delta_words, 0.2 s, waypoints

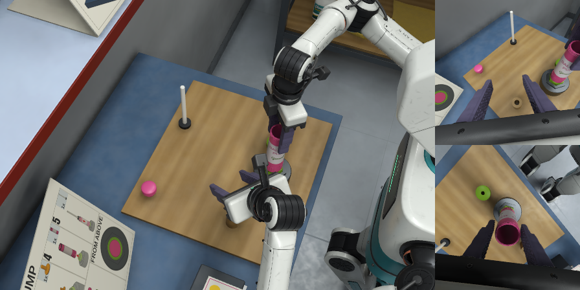R 159 1034 701, 0 100 0, 30 0 -95, 55. L 40 1012 565, -34 71 62, 88 0 48, 64. Base. Camera 1239, 1 84 55, 100 -1 0

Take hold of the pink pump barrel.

R ccw 9 close 15 L right 0 B500500500
